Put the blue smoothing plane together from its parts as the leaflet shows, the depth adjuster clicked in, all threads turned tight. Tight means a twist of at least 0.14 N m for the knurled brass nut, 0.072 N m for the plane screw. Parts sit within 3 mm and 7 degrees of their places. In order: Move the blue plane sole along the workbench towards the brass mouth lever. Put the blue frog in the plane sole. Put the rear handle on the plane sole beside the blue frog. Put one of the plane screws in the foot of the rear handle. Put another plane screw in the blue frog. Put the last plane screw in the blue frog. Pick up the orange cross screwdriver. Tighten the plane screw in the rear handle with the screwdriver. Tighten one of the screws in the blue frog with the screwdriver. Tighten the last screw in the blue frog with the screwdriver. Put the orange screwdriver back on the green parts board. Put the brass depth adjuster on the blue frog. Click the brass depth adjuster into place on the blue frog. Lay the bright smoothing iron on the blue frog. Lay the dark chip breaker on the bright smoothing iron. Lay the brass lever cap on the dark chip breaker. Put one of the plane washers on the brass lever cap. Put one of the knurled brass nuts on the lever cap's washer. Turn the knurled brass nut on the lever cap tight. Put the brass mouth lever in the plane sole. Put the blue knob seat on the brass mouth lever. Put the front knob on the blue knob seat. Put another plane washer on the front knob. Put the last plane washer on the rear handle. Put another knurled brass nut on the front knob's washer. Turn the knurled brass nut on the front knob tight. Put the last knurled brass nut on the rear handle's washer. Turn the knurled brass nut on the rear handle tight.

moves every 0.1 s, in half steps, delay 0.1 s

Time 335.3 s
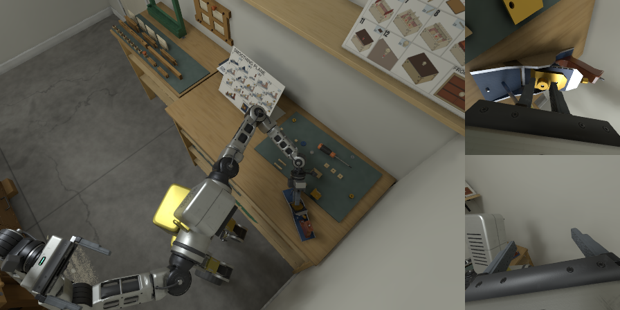C562 R412658256592524469470493405110e371710244 L556816347495571430505430428029e510748430

L500502500514558444500
L500502500518570434500
L500502500519574429493
L500502500519574429504
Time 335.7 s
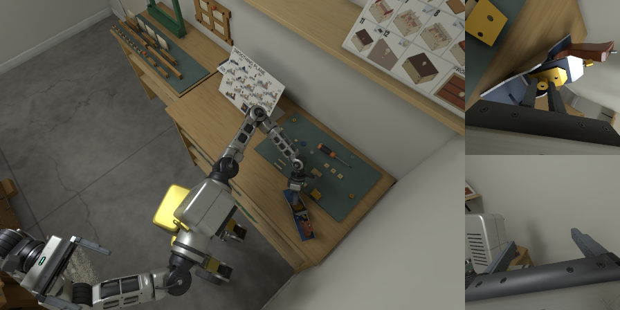C562 R412658256592524469470493405110e371710244 L556816347499581442445451433021e510748429

L500502500519574429500
L500500500519576429500
L500500500521576430500
L501500498521574430500
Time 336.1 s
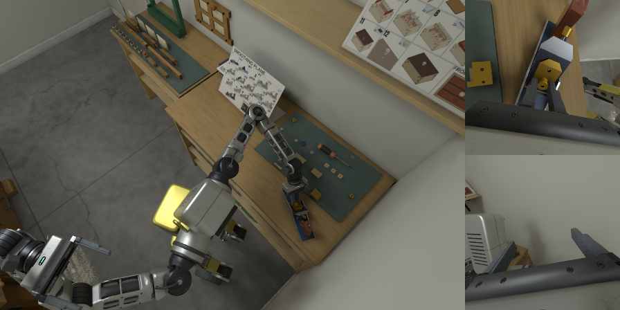C562 R412658256592524469470493405110e371710244 L556816347515586451403503474021e508747430

L501500498519574429500
L501500498519576429500
L500500500521576430500
Re500500500 L500500500521572433500e479496509
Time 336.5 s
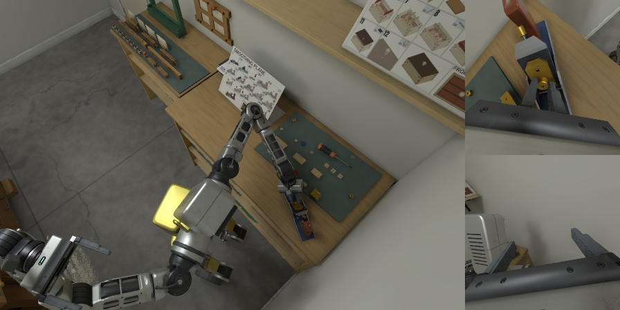C562 R412658256592524469470493405110e371710244 L557816347534580450421553531021e504744432

L498500499519562442500
L498500499514550454500
L498500499508530475500
L497502500504510493500
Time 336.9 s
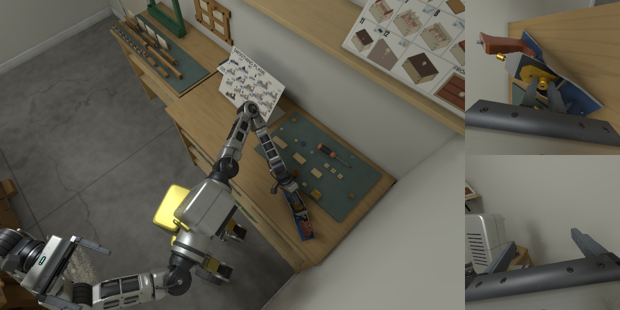C562 R412658256592524469470493405110e371710244 L557816347542570442468571563021e501744433

hold
hold
L497502500494478522510
L497502500489458543508
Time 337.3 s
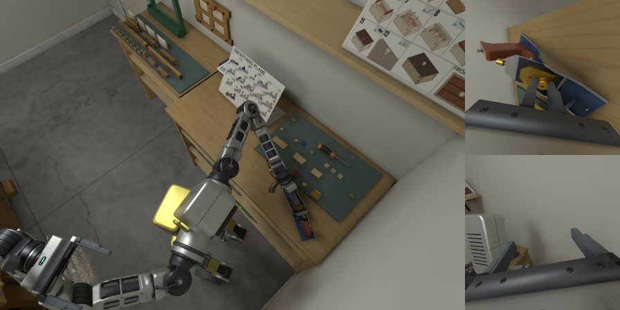C562 R412658256592524469470493405110e371710244 L557816347542571443468570564021e501744433

L499502502484440558500
L499502502481428568500
L499502502480424572500
L498502499478424574500
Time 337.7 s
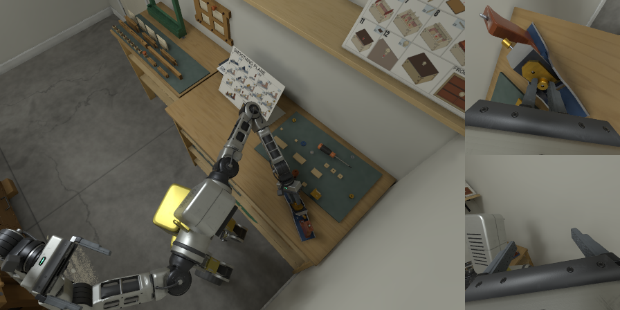C562 R412658256592524469470493405110e371710244 L556816347532581451418550528029e505746432

L500500497480424572500
L500498500481426571500
L500498500481426571500
L500500500480424572500
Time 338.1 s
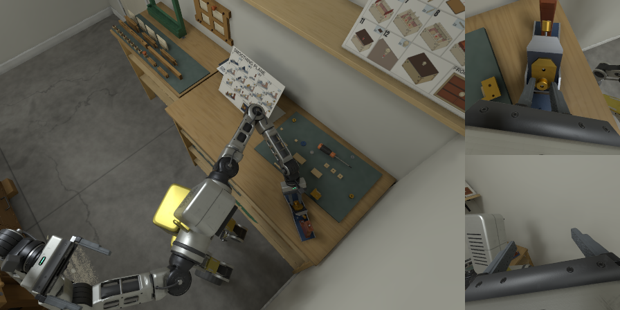C562 R412658256592524469470493405110e371710244 L556816347513586451404498471029e509748430

L498500499480424572500
L498500499479426570500
L498500499479426570500
L500500500479428570500
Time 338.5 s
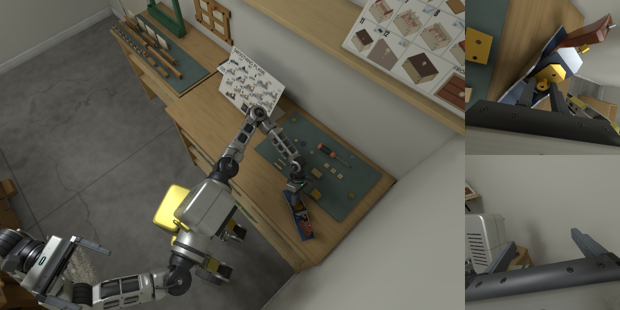C562 R412658256592524469470493405110e371710244 L556816347499580440449448431029e510748429

L500500500484438561500
L500500500488452548500
L500498500493472526500
hold
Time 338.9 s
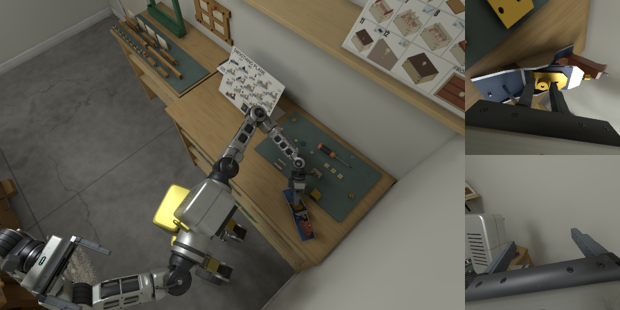C562 R412658256592524469470493405110e371710244 L556816347495571430506430429029e510748430

hold
hold
L500502500504520480487
L500502500510542461500
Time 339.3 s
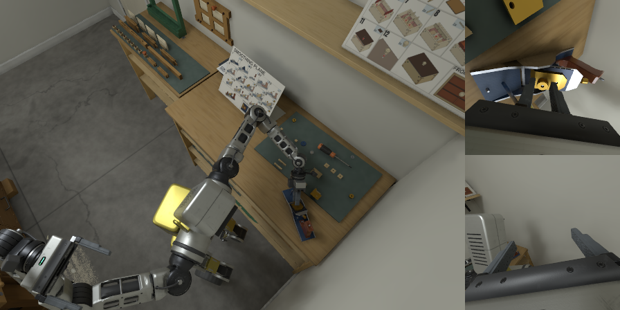C562 R412658256592524469470493405110e371710244 L556816347495571430505430429029e510748430

L500500500516560445500
L500502500518570434500
L500502500519574429500
L502502501520574428494
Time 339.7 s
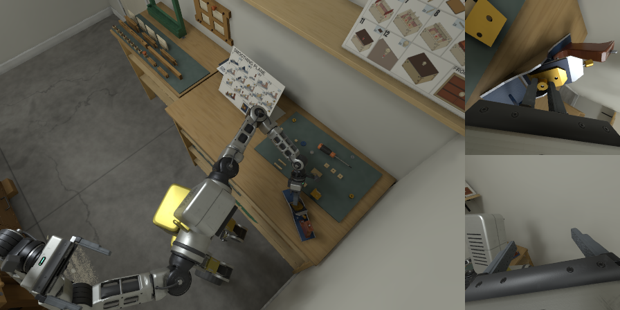C562 R412658256592524469470493405110e371710244 L556816347499581441445451433021e510748429

L502502501519574429500
L502500501519574429500
L502500501519574429500
L502500501521576430500
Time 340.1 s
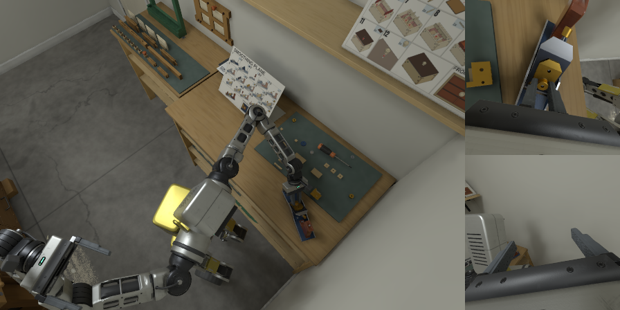C562 R412658256592524469470493405110e371710244 L556816347515586451403502474021e508747430

L502500501521576430500
L502500501519574429500
L500500500519574429500
Re500500500 L500500500521572430500e479496509
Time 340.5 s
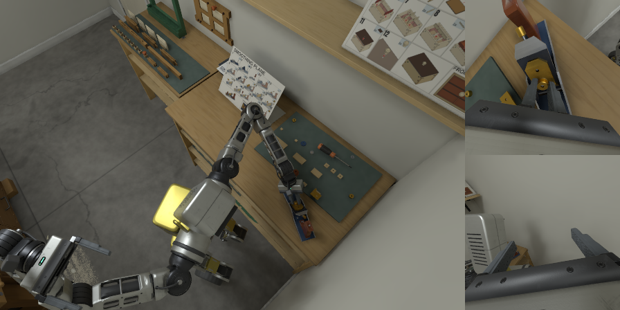C562 R412658256592524469470493405110e371710244 L557816347533580449421553531021e504745432

L500500500520564440500
L500500500515550455500
L499500502508528475500
L499500502502508491500
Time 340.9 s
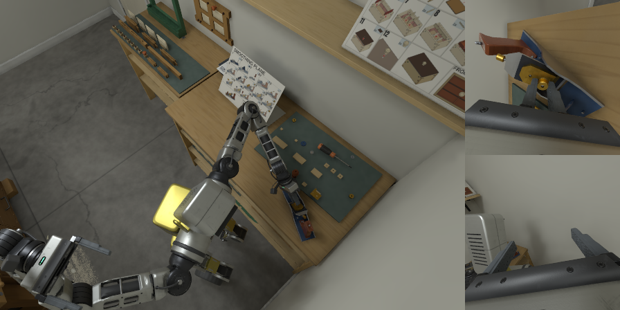C562 R412658256592524469470493405110e371710244 L557816346541571443467570563020e501744433

hold
hold
L499502502494478522510
L499502502489456543509
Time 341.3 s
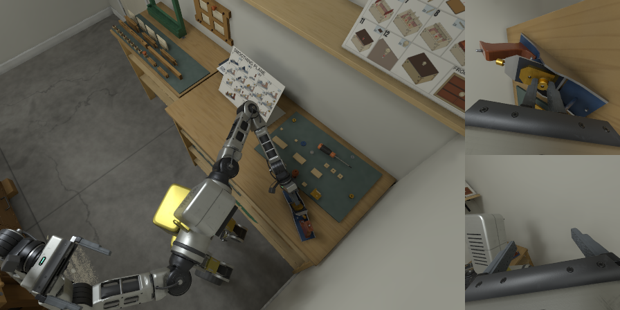C562 R412658256592524469470493405110e371710244 L557816346541571443467570563020e502744433

L499502502483438559500
L501500498479426570500
L500500500480422575500
L498500499480422575500
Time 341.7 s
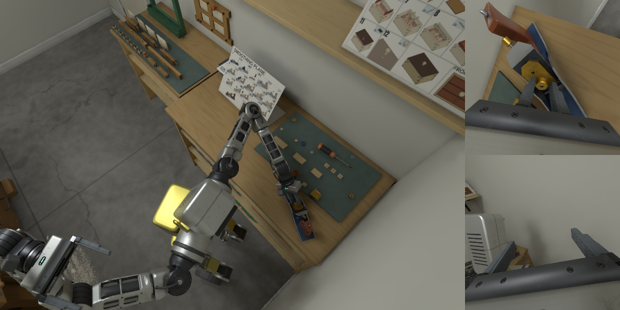C562 R412658256592524469470493405110e371710244 L557816347531581451416547525029e506746431

L498500499478422574500
L500500500478422574500
L500500500478422577500
L498498499478422577500
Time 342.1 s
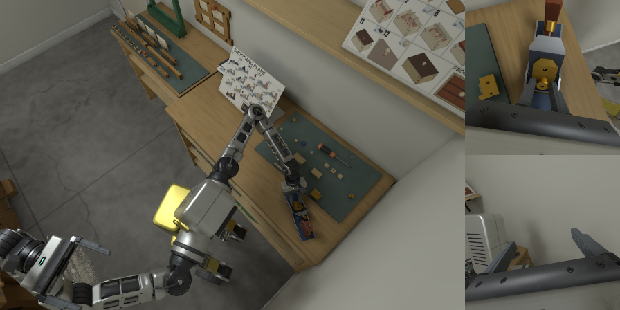C562 R412658256592524469470493405110e371710244 L556816347512586450406493466029e510748430

L498500499480420575500
L498500499480424572500
L498500499482434564500
L500500500486448549500
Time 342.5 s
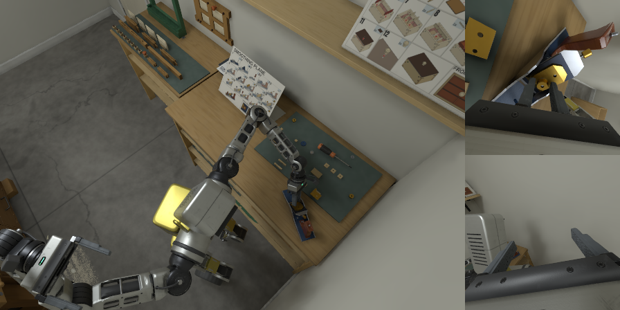C562 R412658256592524469470493405110e371710244 L556816346497579439457443429029e511749429

L500500500492472528500
L500500500498490509500
L500500500
hold
